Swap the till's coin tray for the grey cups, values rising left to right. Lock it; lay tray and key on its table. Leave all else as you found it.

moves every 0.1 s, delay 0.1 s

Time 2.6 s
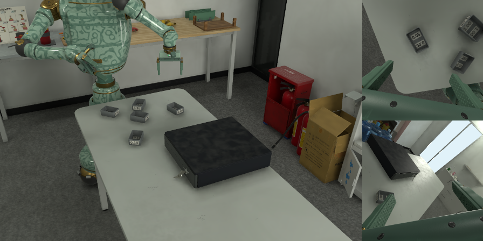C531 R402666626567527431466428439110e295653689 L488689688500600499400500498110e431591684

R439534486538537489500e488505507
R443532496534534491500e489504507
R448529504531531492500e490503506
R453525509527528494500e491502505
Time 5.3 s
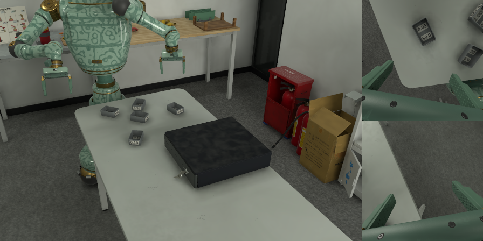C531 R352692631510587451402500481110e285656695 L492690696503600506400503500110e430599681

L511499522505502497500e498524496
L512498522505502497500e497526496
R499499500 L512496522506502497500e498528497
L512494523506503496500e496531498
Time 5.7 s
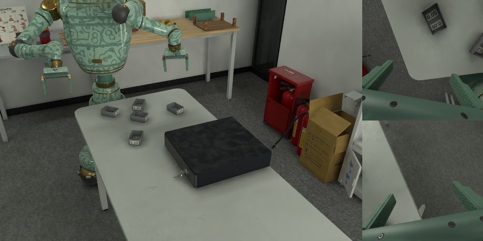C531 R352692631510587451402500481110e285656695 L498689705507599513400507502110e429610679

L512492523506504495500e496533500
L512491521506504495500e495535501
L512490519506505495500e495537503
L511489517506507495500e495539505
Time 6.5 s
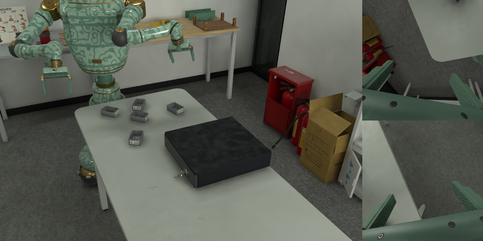C531 R352692631510587451402500481110e285656695 L507680720526593527405520523110e424643684

L506484501507515493500e494542520
L510476501510515490500e498540521
L516465500513513487500e504535519
L517458497514513484500e508532519
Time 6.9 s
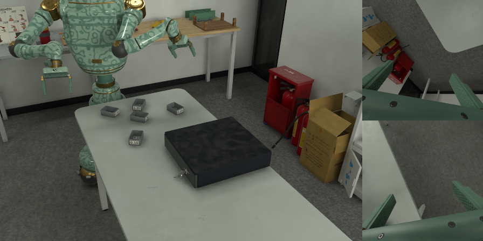C531 R352692631510587451402500481110e285656695 L510672720544584531415527546110e423660692

L513456494515513483500e509531521
L506456490517514483500e508531524
L500458484518515483500e508531527
L494461479520517484500e509531530
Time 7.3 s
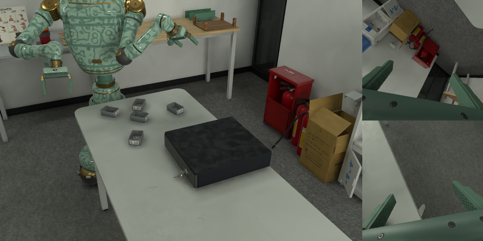C531 R352692631510587451402500481110e285656695 L514653716569562537435532569110e427673702

L489464476526518484500e511531534
L483468472531519484500e513530538
L476474469535520484500e514529541
L468482466537520484500e514526544
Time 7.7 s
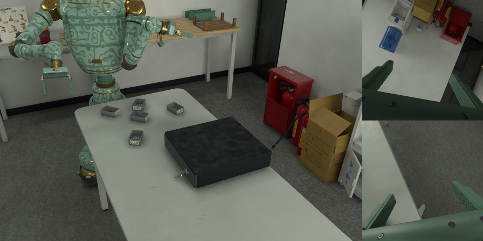C531 R352692631510587451402500481110e285656695 L508638705590528532463511592110e431685718

L461491466537519483500e516523548
L466499472533516478500e529521556
L487503483522513471500e550517563
L507504491512514468500e565507566
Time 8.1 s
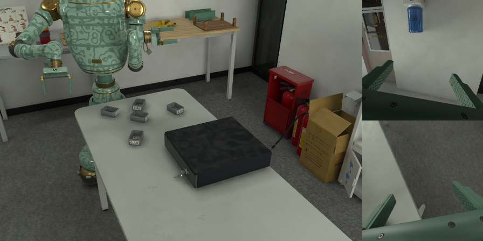C531 R352692631510587451402500481110e285656695 L493636692598488512484470594110e444694741

L510502487508519468500e569494563
L496494470510526469500e558485547
L479488453513530472500e541485526
L466490444514532476500e529488513
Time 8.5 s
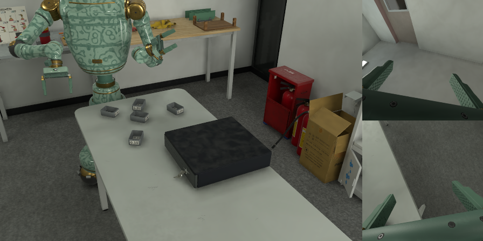C531 R352692631510587451402500481110e285656695 L493635682580444478498461592110e468690761

L459500444516534480500e525488508
L455511448517535482500e525487508
L453518453518533483500e521488504
L455515458517527483500e514492497
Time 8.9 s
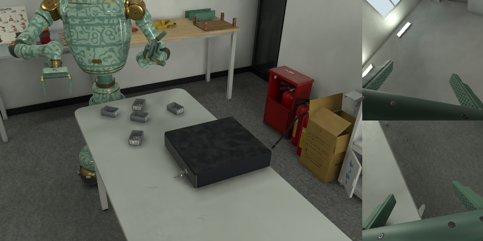C531 R352692631510587451402500481110e285656695 L475637659539436434525438574110e477686764

L460508462515520481500e506497490
L464504466513517479500e501501485
L467506469513515479500e499502484
L469510473513514480500e499501483
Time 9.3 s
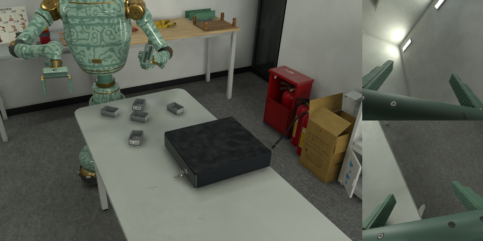C531 R352692631510587451402500481110e285656695 L458642644500448415522417551110e478685758

L471512477513514480500e499500483
L474515480513514481500e498501483
L477517484512514482500e498501483
L482520487513513482500e498500483
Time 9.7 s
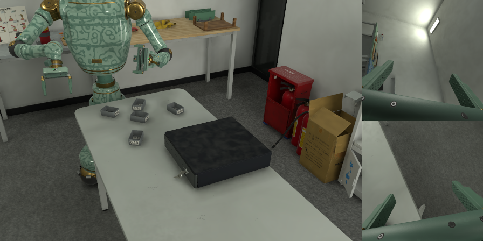C531 R352692631510587451402500481110e285656695 L446649634470469410504405531110e478686751

L483520491512513482500e498499484
L486521494512512483500e498499484
L488522497512511484500e499498484
L486523502513513483500e503496484
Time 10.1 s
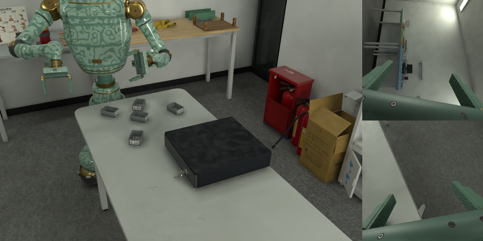C531 R352692631510587451402500481110e285656695 L439658631449496414483403515110e477685745

L479523508513517480500e510491482
L474525515513520477500e517485480
L476527521513522476500e521481481
L485529525513521475500e521479482
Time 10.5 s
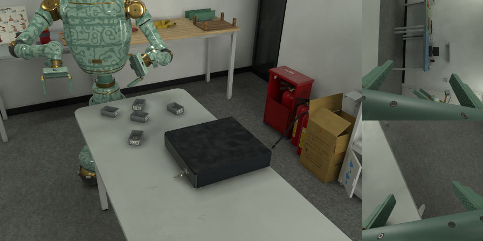C531 R352692631510587451402500481110e285656695 L430669635433529432456410505110e482680737

L496529526512519475500e521478484
L504527526512517476500e520477486
L512525525511516476500e518478488
L519522524510514477500e516479489
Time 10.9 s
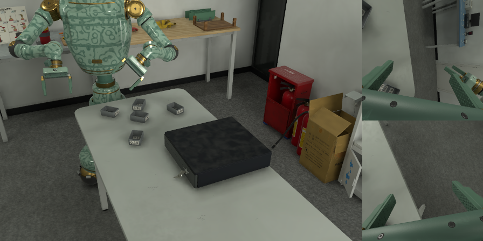C531 R352692631510587451402500481110e285656695 L429681645436564458428431507110e490671731

L524519523510513478500e515480491
L527516522510511479500e514480492
L529513520509510480500e512481494
L530509517508509481500e511483495
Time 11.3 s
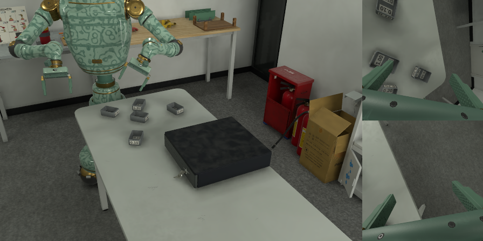C531 R352692631510587451402500481110e285656695 L439690655455587478411457513110e496663729

L530506515507508482500e510484496
L530505514506506484500e509485497
L528502512505506486500e508487499
L526501511505505487500e506488498
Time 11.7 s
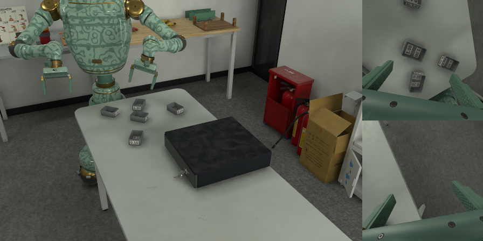C531 R352692631510587451402500481110e285656695 L453693661477597490404479520110e500657728

L523500509505504489500e506489498
L521499508504504490500e505491499
L518498506503503492500
L514498505503502493500
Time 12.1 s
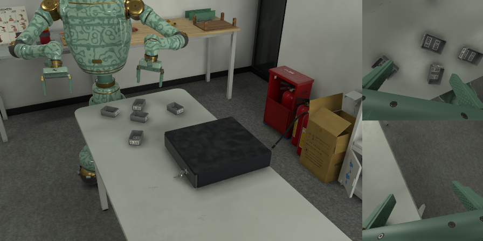C531 R352692631510587451402500481110e285656695 L462692664493600497404494526110e503652727

L511499505502502495500
L508499503501502496500
L504499502
L502499501
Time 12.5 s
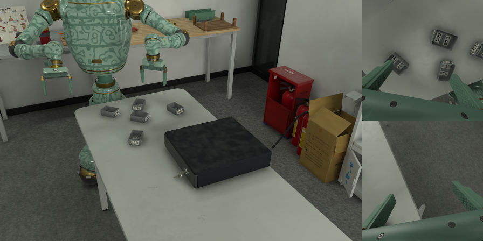C531 R352692631510587451402500481110e285656695 L467692666500600500404500528110e504651727

hold
hold
hold
B500499501
B500495506
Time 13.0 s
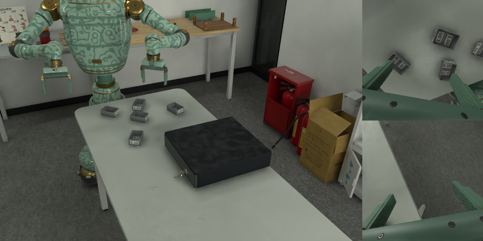C531 R352692631510587451402500481110e285656695 L467692666500600500404500528110e504650728

B500490513
B500484521
B500478529
B501472536
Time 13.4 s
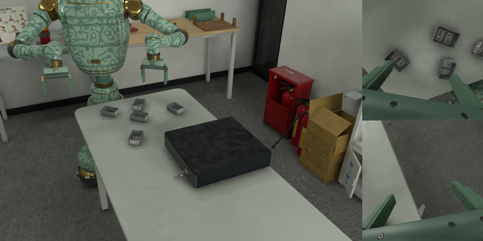C531 R353692630512587452403500476110e283656689 L467692670500600500403500524110e499650735

B501467542
B501462549
B502457555
B503453560
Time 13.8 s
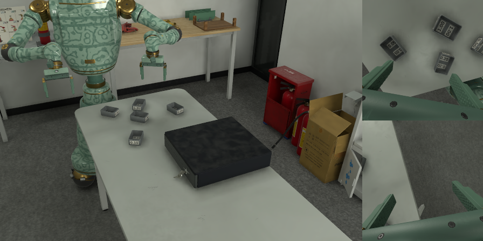C531 R357692627518587454407500463110e279656675 L464692682500600500401500510110e487650752

B503449565
B503446570
B503443574
B503440577
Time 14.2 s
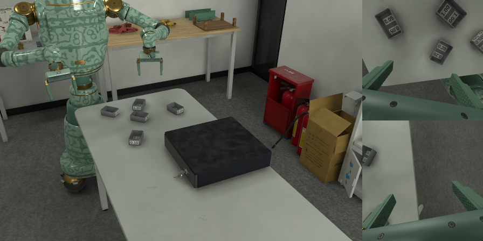C531 R364692623527587458416500445110e278656654 L458692698500600500400500490110e465650772

B504438580
B505436582
B505435583
B504435584
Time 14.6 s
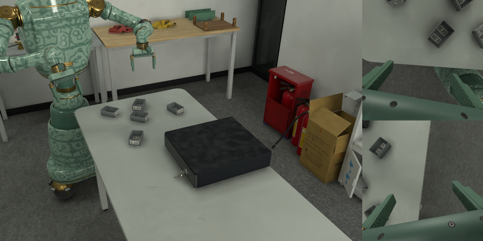C531 R373692620537587466432500427110e282656629 L445692716500600500406500466110e435651789

B504436584
B504436583
B504437581
B504438579
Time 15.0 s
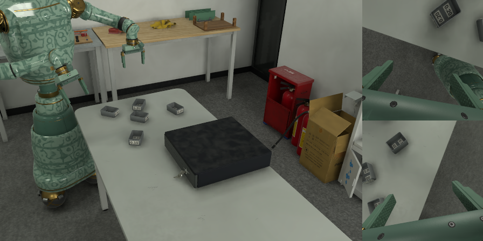C531 R382692620544587476453500412110e292656606 L429692731500600500417500444110e400650799

B504440576
B504443573
B503447569
B502450565
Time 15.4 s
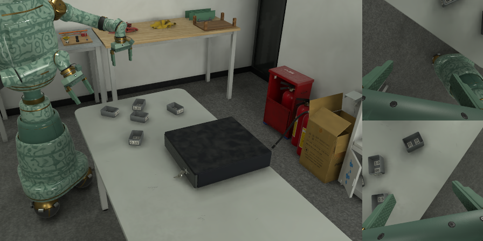C531 R391692621548587487474500403110e306656588 L411692740500600500432500426110e368650800

B502454560
B502458554
B502463547
B501468541
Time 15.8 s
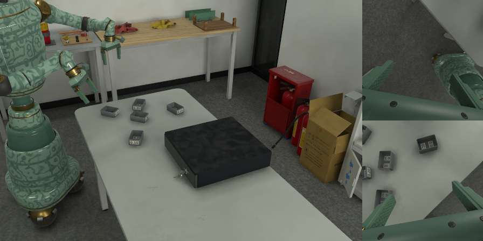C531 R397692624550587496491500400110e318656577 L396692744500600500446500416110e345650796

B500474534
B500479527
B500485520
B500490513
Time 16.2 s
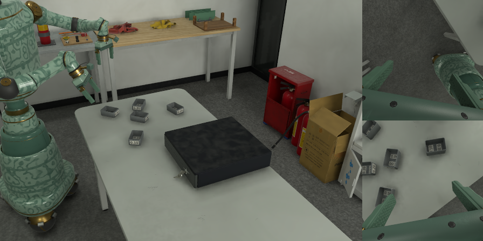C531 R400692626550587500501500400110e325656572 L387692746500600500454500411110e333650793

hold
hold
hold
hold
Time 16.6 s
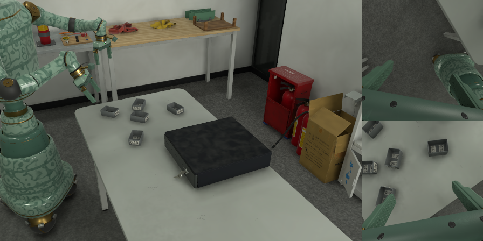C531 R400692626550587501502500400110e326656571 L386692746500600500456500410110e332650793

hold
hold
B501498501
B503493502
